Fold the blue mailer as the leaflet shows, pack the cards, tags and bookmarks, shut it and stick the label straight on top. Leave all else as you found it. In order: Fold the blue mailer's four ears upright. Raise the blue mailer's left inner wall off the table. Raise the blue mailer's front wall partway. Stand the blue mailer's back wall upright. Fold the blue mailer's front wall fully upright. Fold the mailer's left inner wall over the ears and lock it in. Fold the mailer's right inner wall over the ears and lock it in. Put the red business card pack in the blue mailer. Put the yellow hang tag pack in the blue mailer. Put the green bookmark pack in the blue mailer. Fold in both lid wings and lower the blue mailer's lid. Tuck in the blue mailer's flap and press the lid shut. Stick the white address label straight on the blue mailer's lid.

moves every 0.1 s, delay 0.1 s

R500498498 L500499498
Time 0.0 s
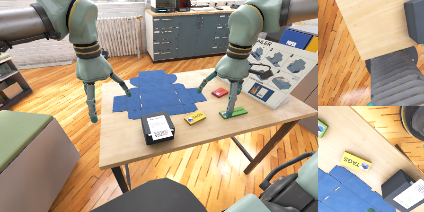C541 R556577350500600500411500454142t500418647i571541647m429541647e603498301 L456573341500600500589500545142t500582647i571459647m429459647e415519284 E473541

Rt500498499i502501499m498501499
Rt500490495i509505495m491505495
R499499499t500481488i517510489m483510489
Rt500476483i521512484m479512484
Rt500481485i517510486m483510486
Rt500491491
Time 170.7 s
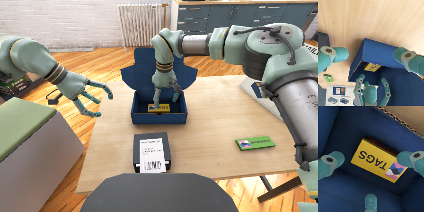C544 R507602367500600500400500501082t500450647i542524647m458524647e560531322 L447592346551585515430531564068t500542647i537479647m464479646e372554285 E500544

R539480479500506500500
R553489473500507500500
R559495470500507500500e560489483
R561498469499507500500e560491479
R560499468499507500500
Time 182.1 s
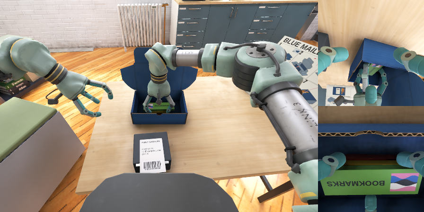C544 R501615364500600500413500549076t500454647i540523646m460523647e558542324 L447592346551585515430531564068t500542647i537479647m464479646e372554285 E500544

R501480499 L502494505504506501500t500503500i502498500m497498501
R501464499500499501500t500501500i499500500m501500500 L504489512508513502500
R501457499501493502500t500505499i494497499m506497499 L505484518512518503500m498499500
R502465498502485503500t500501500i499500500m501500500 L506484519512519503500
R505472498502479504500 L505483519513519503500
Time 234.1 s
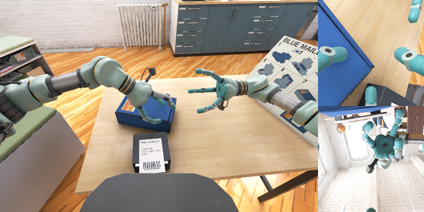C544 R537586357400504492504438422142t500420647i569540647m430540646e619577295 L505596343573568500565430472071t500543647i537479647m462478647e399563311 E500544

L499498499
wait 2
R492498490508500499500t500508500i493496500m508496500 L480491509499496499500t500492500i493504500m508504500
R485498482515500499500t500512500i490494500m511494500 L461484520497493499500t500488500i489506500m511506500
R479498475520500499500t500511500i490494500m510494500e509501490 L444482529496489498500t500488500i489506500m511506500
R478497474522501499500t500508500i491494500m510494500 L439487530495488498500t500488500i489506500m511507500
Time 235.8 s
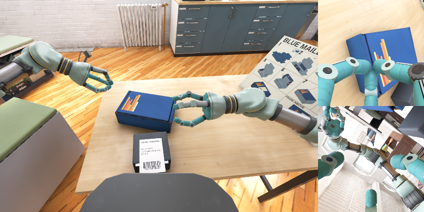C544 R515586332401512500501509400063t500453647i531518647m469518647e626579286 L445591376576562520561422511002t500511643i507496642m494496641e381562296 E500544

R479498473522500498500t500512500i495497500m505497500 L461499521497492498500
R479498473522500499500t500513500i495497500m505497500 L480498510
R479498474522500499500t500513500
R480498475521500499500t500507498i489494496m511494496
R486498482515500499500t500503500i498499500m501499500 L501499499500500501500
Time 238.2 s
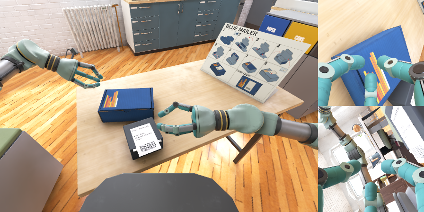C544 R504586319401514506502549413032t500476647i521512646m479512647e626577282 L432591383575562524559421519020t500518647i516491647m485491647e383560300 E500544

B478528442
B483522453
B488516466
B493509481
hold
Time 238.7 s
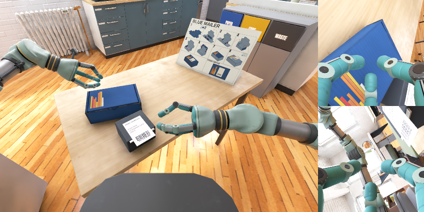C544 R504586319401514506502550413032t500476647i521512646m479512647e627577288 L433591384575562524559421519020t500518647i516491647m485491647e384560300 E500544

hold
hold
hold
hold
hold
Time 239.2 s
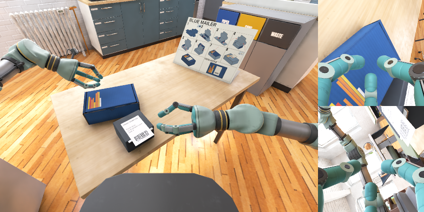C544 R504586318401514506502549413032t500476647i521512646m479512647e626577287 L432591383575562524559421519020t500518647i516491647m485491647e383560298 E500544

hold
hold
R499515499
R497530499
R495542499
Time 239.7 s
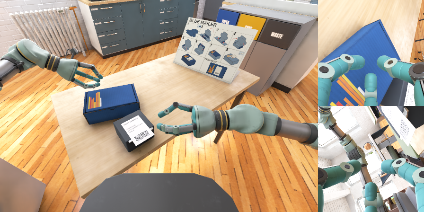C544 R504588318401514506502549413032t500476647i521512646m479512647e626580286 L432591383575562524559421519020t500518647i516491647m485491647e383560299 E500544

R494543500
R489536500
R483526500
R477516500
R475509501
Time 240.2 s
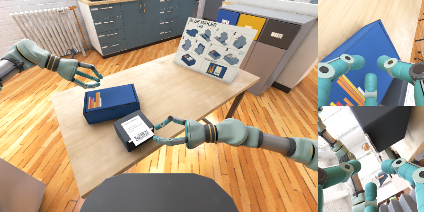C544 R500603319401514506502549413032t500476647i521512646m479512647e621591286 L432591383575562524559421519020t500518647i516491647m485491647e383560299 E500544

R475505501
R477503500
R484501500
hold
hold
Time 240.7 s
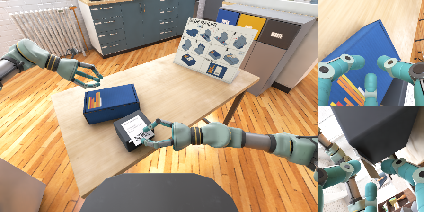C544 R490607319401514506502549413032t500476647i521512646m479512647e614591293 L432591383575562524559421519020t500518647i516491647m485491647e383560299 E500544

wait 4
R501498499
hold
hold
hold
Rt500504500i497498500m504498500
Rt500505500i496498500m505497500
Rt500505500i496498500m505497500
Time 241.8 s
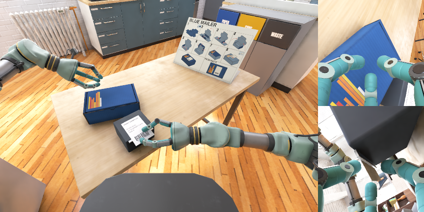C544 R489607319401514506502549413030t500477647i520511646m480511647e614591294 L432591383575562524559421519020t500518647i516491647m485491647e383560299 E500544

Rt500505500i496498500m505497500
Rt500505500i496498500m505497500
Rt500505500i496498500m505497499
Rt500505500i496498500m505497499
Rt500505500i496498500m505497500
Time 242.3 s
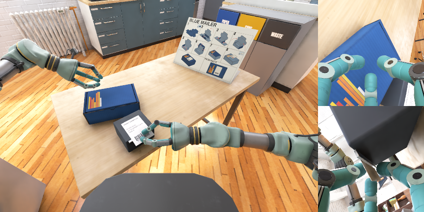C544 R489607319401514506502549413014t500486647i514508647m488507647e614591294 L432591383575562524559421519020t500518647i516491647m485491647e383560299 E500544

Rt500505500i496498500m504498500
Rt500505500i496497500m504498500
Rt500505500i496497500m505497500
Rt500504500i495497500
Ri497498499
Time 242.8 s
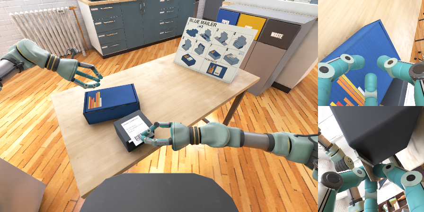C544 R489607319401514506502549413002t500492647i510506647m493504647e614591294 L432591383575562524559421519020t500518647i516491647m485491647e383560299 E500544

Rt500511493i486492491m514492490
Rt500521486i474485480m526485478
Rt500528479i467481469m534481467
R501498498m533481468
R503494496t500522486i473485478m528484476
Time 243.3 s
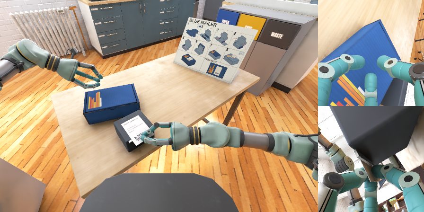C544 R489607319401514506502549413000t500495646i507504646m495503647e614591294 L432591383575562524559421519020t500518647i516491647m485491647e383560299 E500544

R505489494t500519488i476486482m525486480
R506485492t500522486i473485478m528484476
R506482492t500519487i476486481m525485479
R503474494498502500500
R501463496496503500500
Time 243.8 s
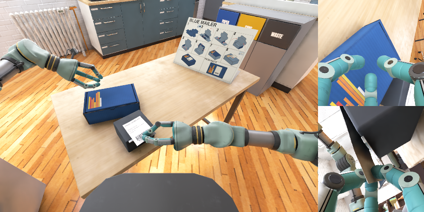C544 R491602317401514506502549413000t500495646i507504646m495504647e617583295 L432591383575562524559421519020t500518647i516491647m485491647e383560299 E500544

R496459503494505499500t500519488
R490464512493506498500
R480474526492507498500
R471484539491508498500
R464490549490509498500
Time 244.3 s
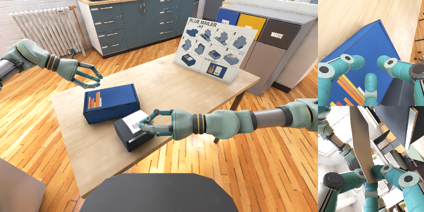C544 R488589321402517512496542409000t500495646i507504646m495504647e613559305 L432591383575562524559421519020t500518647i516491647m485491647e383560299 E500544

R461493553490509498500
R461494554490509498500t500522486i473485478m528484476
R461495553490509498500t500524483i471483474m530482472
R461495553490510497500t500526481i468482470m533481468
R461495553490510497500
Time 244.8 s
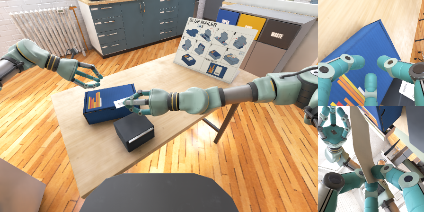C544 R472586344405522521486528405000t500495646i507504646m495504647e593551317 L432591383575562524559421519020t500518647i516491647m485491647e383560298 E500544

R461494554490510497500
R462495554490509498500
R469495544492508499500
R482496525
R494497509
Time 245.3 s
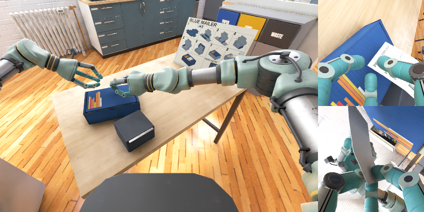C544 R455585367409529529474514404000t500495646i507504646m495504647e571546323 L432591383575562524559421519020t500518647i516491647m485491647e383560298 E500544

R500498501t500521486i474485478m527483476
Rt500519488i476486482m524485480
hold
hold
Ri476486481
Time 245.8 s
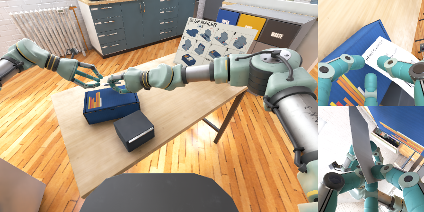C544 R453585370410530531472513405000t500495646i507504646m495504647e568546324 L432591383575562524559421519020t500518647i516491647m485491647e383560298 E500544

R502503497498500499500
R504512495495499498500
R504519495492498498500
R504523496491498497500
R503521497489499497500
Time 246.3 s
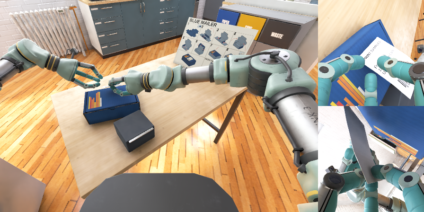C544 R454589369410533528473509404000t500495646i507504646m495504647e568547324 L433591383575562524559421519020t500518647i516491647m485491647e383560298 E500544

R501518497486500496500
R501514497484500495500 L511502498
R501510498482500494500 L529510499
R501510499481500494500 L543519498
R501510500481500494500 L546524496
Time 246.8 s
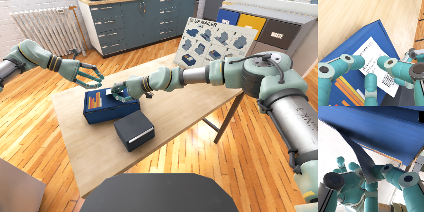C544 R455597368412543520474490404000t500495646i507504646m495504647e565548324 L436592383575562524559421519020t500518647i516491647m485491647e384561299 E500544

R501509501485500495500 L536525494
L521521494
L509518495
Rt500520487i475485480m526484478 L503517497
Rt500517489i478487483m523486481 L501514498
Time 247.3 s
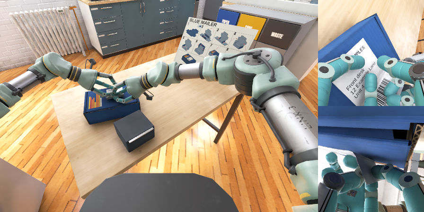C544 R455601368415552510473474407000t500495646i507504646m495504647e560546325 L449603382575562524559421519020t500518647i516491647m485492646e385568299 E500544

Rt500503495i491495492m508495491 Li500498500m499497501
Rt500487500i508505499m490505499 Li500495501m498494502
R501497499500500500500t500483501i514509501m484509501 Li501494502
Rt500484502i515511501m485509502 Li502493503m497492503
Ri510510500 Li503491504m498492503
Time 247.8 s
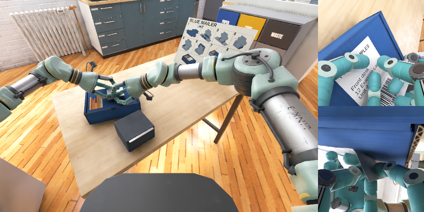C544 R454601369415552511473474407021t500481646i518507647m485508646e560546325 L449605382575561525558421518016t500518647i514498644m484497645e385569299 E500544

Ri506508500 Li504490504m497491503
Ri503508500 Li504489504m497490503
R502497496t500497500i503508500m498502500 Li505488504m497489503
R503496494i501508500 Li505487504m497488503
R503495491t500496500i503510500m496502500 Li506486504m498488503
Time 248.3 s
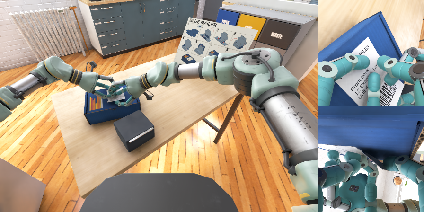C544 R454601369415552511473474407037t500475647i526512646m478512647e560546325 L449605382575561524558421518017t500518647i514497645m484496646e385569299 E500544

R504494489i502510500 Li506485505m498487503
R504493488 Li507484505m498486503
R504493487 Li508483505m499486503
R503494489i500511500 Li509483505
R503495492i498506500 Li510483505m502486502
